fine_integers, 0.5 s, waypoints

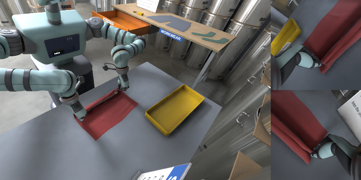R 557 -138 33, -39 -2 -92, 92 6 -39, 0, tips 11 32 105, 14 42 105, 4 41 105. L 536 113 34, -38 -2 -92, -92 -6 38, 0, tips 12 -33 105, 15 -43 105, 3 -39 105. Base. Camera 928 -228 550, -45 55 -70, 69 72 12
55719,-13832,3327,-19419,-20683,4206,0,1074,3234,10497,1443,4213,10525,359,4099,10538,53639,11278,3365,20604,-19391,-3904,0,1185,-3269,10540,1451,-4256,10533,342,-3855,10530,0,0,0

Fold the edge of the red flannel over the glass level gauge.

56297,-13855,3929,-19472,-20739,4100,2252,1282,1631,10491,1665,6069,10679,359,6137,10630,54197,11332,4296,20716,-19505,-3723,2215,1297,-1643,10484,1676,-6088,10630,342,-6184,10678,5,-9,4
